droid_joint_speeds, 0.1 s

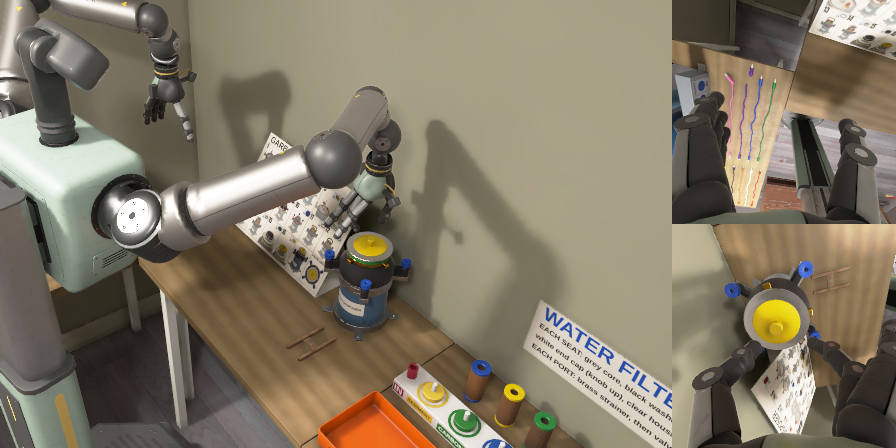R joints 130 45 -131 87 -79 29 -35, 571 -370 308, 0 3 -100, -94 34 1, 53, tips 0 -36 145, 23 102 129, 0 35 146, -23 101 130. L joints 140 41 -125 114 -76 33 -114, 477 236 348, 0 0 -100, 0 -100 0, 126, tips 0 76 145, 23 -74 147, 0 -74 147, -23 -74 147. Torso joints 771. Base. Camera -437 -1033 1201, 64 48 -60, 64 -76 7

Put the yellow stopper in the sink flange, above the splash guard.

[0.64, 0.29, -0.28, 0.88, 0.04, 0.07, 0.45, 0.45, 0.000, 0.000, 0.000, 0.000, 0.000, 0.000, 0.000, 0.000, 0.000, 0.000, 0.000, 0.000, 0.01, -0.01, 0.00, -0.02, -0.01, 0.02, -0.02, 0.00, 0.000, 0.000, 0.000, 0.000, 0.000, 0.000, 0.000, 0.000, 0.000, 0.000, 0.000, 0.000, -0.010, 0.000, 0.000, 0.00]
